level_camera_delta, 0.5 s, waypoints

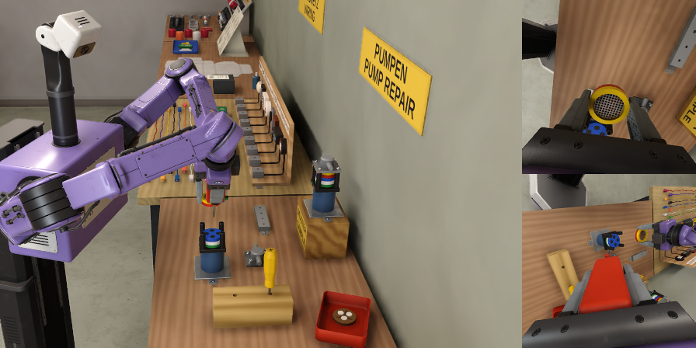R -81 593 1181, -8 83 55, -10 -56 83, 46. L -115 773 1473, 0 100 1, 98 0 21, 57. Base. Camera 938, 1 43 90, 100 -4 0

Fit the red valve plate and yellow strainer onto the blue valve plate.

R500499500500500500490 L510505397498501500495 B500500500
